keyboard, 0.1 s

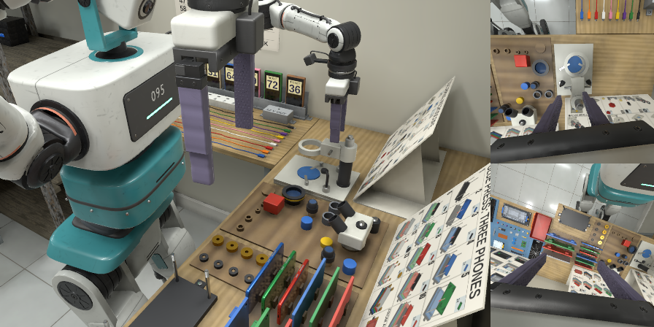R -29 247 420, 0 100 0, 33 0 94, 128. L 243 509 915, 7 100 3, 41 -6 91, 52. Base. Camera 1503, -1 55 83, 100 2 0

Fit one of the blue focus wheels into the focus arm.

L> a11 f5 s19 i1 q5 l3
